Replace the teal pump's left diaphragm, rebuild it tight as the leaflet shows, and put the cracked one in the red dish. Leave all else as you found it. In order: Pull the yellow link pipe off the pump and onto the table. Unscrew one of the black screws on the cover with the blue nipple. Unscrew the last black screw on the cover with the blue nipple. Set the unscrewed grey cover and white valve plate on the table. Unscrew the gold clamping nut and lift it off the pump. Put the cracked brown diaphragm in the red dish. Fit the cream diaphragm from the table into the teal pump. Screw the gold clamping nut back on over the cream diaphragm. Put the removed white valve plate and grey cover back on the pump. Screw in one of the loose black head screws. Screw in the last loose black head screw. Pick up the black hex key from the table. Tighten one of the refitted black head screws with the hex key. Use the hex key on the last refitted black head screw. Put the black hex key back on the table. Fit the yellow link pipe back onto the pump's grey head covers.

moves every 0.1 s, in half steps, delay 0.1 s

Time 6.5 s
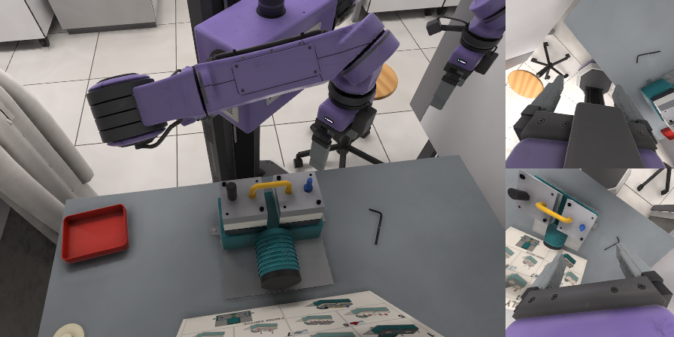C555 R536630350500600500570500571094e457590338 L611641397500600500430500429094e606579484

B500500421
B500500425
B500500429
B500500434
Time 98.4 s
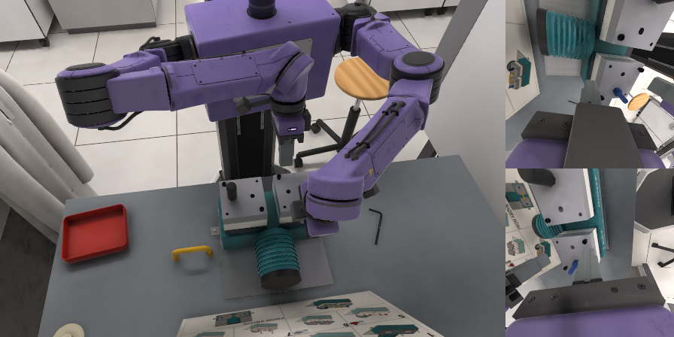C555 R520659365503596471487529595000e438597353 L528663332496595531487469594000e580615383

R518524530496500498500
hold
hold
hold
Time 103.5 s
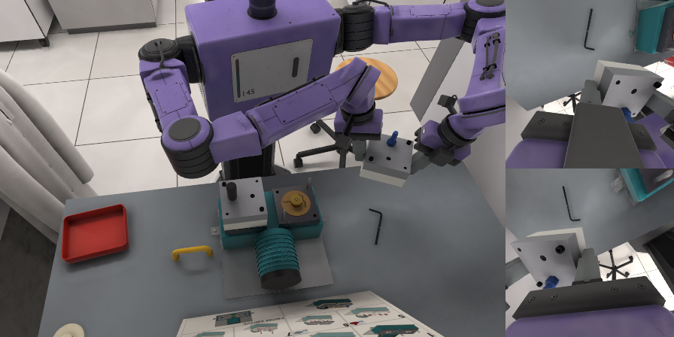C555 R566668376526596493408527527000e473623348 L593667367474596507408473527000e637618440

R555566500498472490500 L520570535502474510500e510542558
R541580499498482490500 L504584527502484510500e506542535
R530592500 L489596517502492510500
R522598498e501570507 L479602509
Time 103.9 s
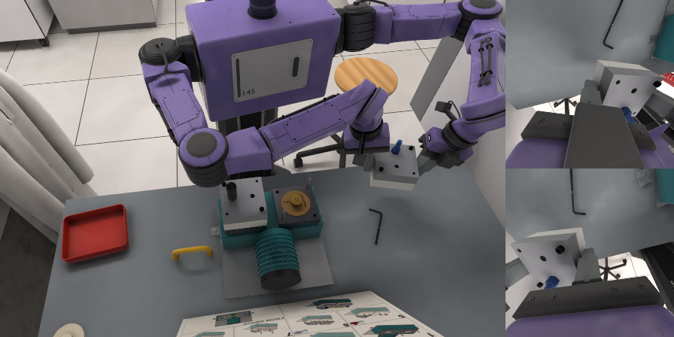C555 R572680376527596497405527513000e478633350 L600680372473596503405473513000e639624450

R517594498e498568508 L476600507
R516586500 L474592506
R516566500 L474572506
R499500497499500497500 L501478498501500498500
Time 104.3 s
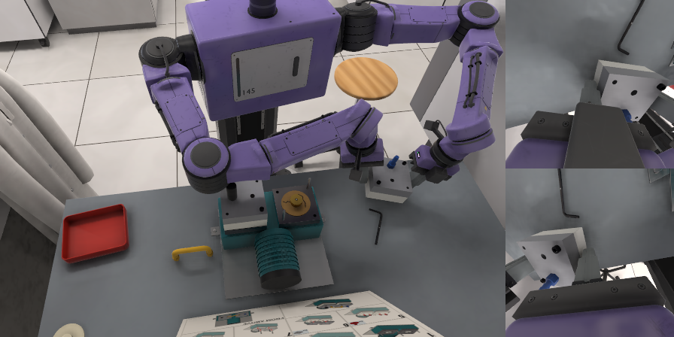C555 R573692376526596497404526512000e478641350 L600696373472596503405472512000e639628450

L504452497499500497500
L504450497
R502496501499500497500
hold
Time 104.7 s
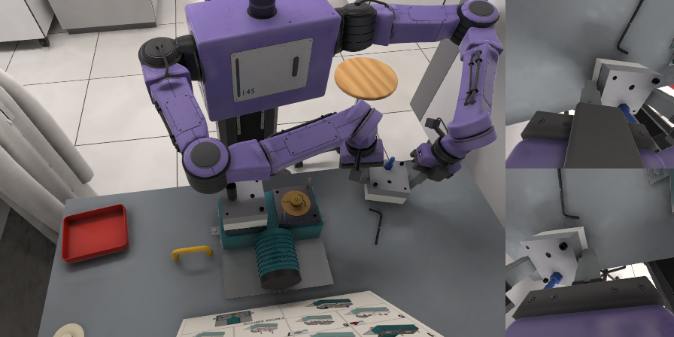C555 R572692376526596497404526512000e478641350 L601692373474596502404474512000e639628451

R499500497500500500500
R498500499
hold
hold
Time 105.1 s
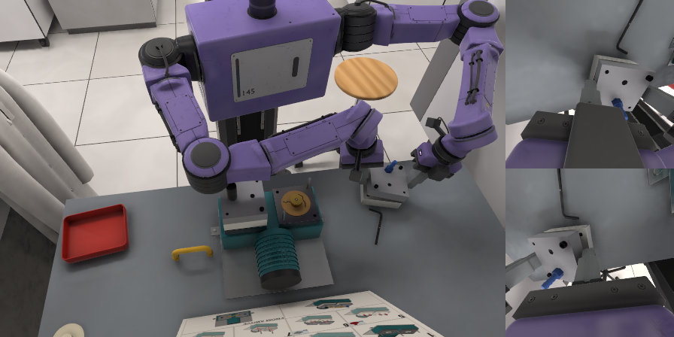C555 R572692375526597497404526512000e479641350 L601692372474596502404474512000e639628451

hold
hold
hold
Re497474496
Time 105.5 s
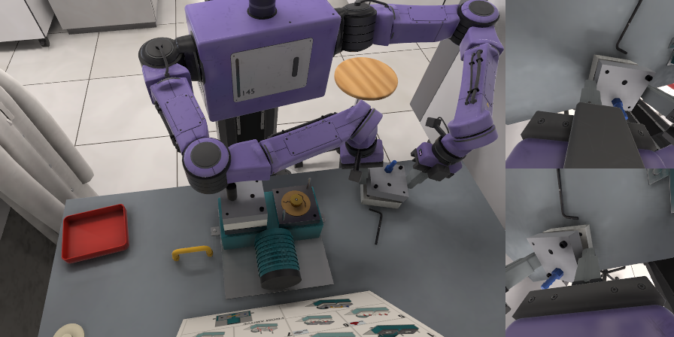C555 R572692376526597497404526512000e479641350 L601692372473596502404473512000e639628451

Re505440496
Re504412497 Le500498500
R502496501e505398503
Re512398511
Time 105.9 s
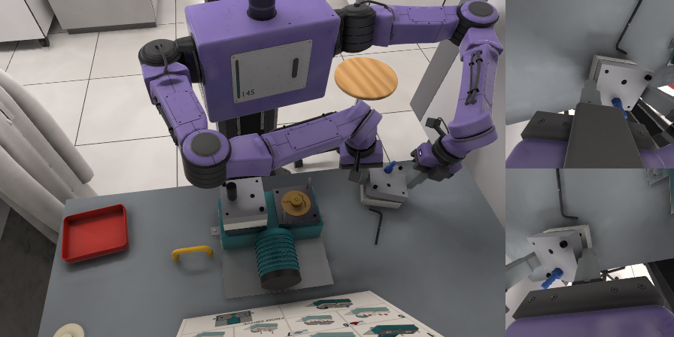C555 R572692376526597497404526512000e479634350 L601692372473596502404473512000e639628451

Re513398518
Re512412520
hold
hold
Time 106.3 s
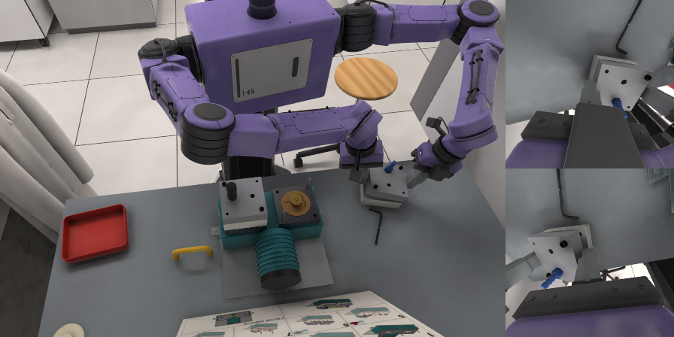C555 R572692376526597497404526512000e481618352 L601691372473596502404473512000e639628451

hold
hold
hold
L497498501
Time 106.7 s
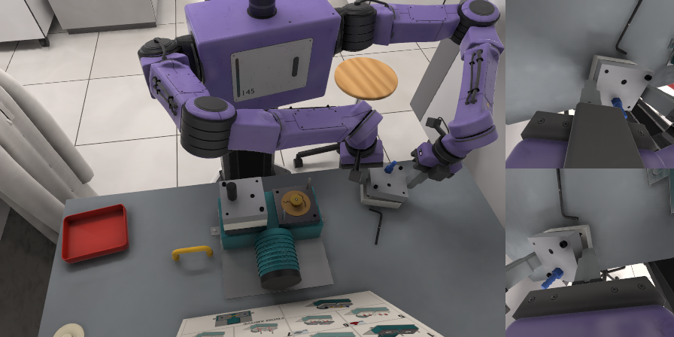C555 R572692375526597497404526512000e481615353 L601691372473596502404473512000e639627451

hold
R500498500
R500500500 L497500501
R500502500
R500504500 L496502500
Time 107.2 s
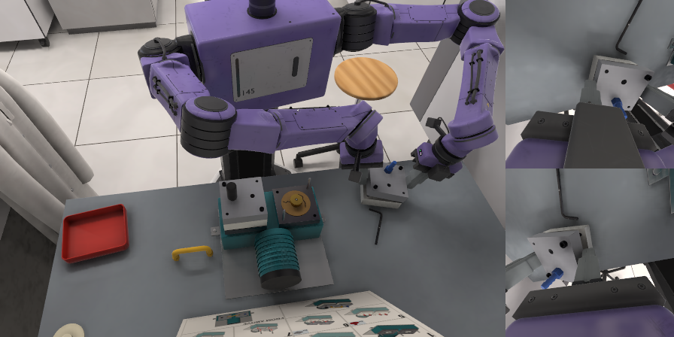C555 R572693375526597497404526512000e481615353 L601692372473596502404473512000e639627451

R499504502
R499504502 L495502502
R499504502
R499504502 L496502503
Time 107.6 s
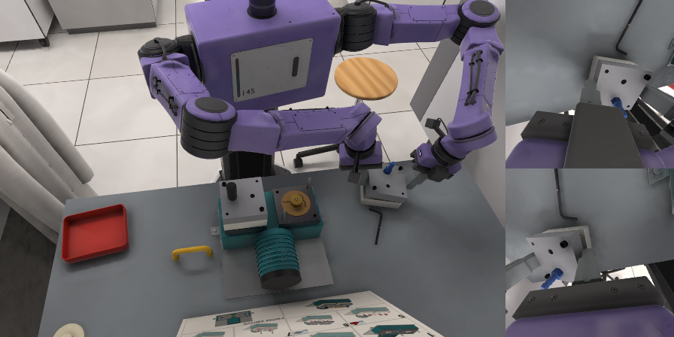C555 R572694375526597497404526512000e481615353 L600692372473596502404473512000e639627451

R500504500
R502504501 L497502501
R502504501 L497502501
R499504502
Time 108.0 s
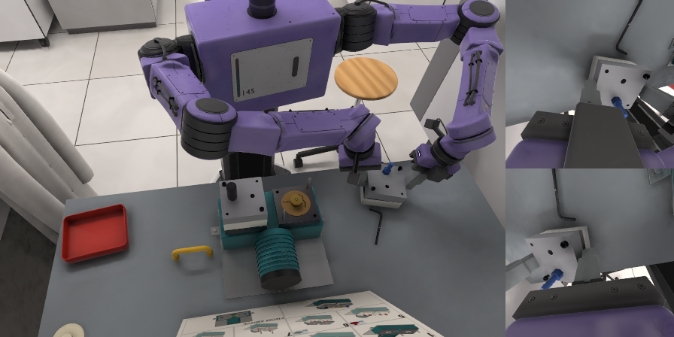C555 R572695375526597497404526512000e481616353 L600693372473596502404473512000e639627451

R499504502 L495502502
R499504502
hold
R500500500 L497502501
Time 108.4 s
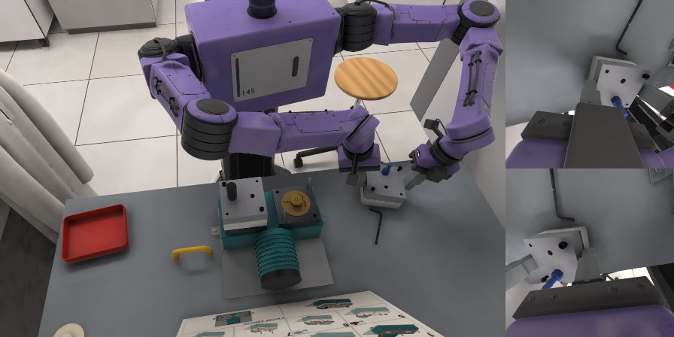C555 R572696376526597497404526512000e482616353 L600693372473596502404473512000e639627450

L497502501
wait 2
R500498500
hold
R500500500 L500502500
L502502501
R497502501
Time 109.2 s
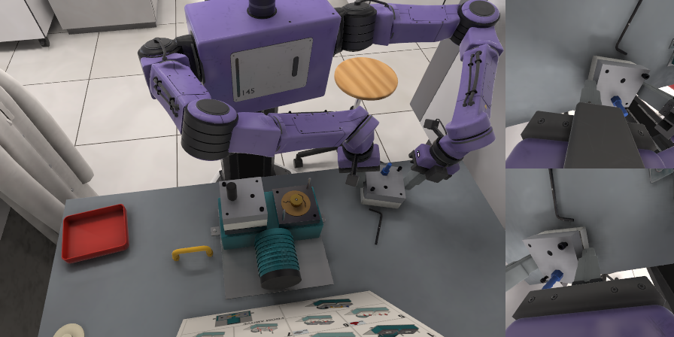C555 R571697376526597497404526512000e482617353 L600693372473596502404473512000e639627450

L504502500
R495504502
R493502501 L504500500
hold
